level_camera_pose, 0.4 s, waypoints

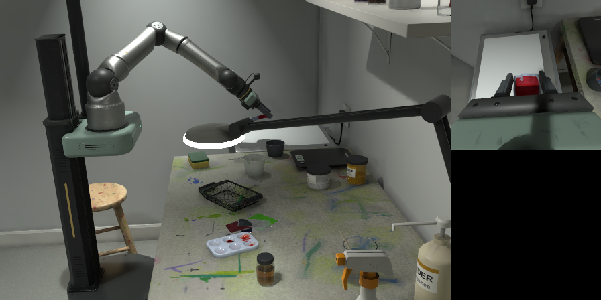R 155 592 2092, 72 69 2, 4 0 -100, 54. Base. Camera 698, -1 34 94, 100 4 0
R539648773572569502504500400054 B500500500

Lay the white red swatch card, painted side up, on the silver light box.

R552663784573569503504500400054
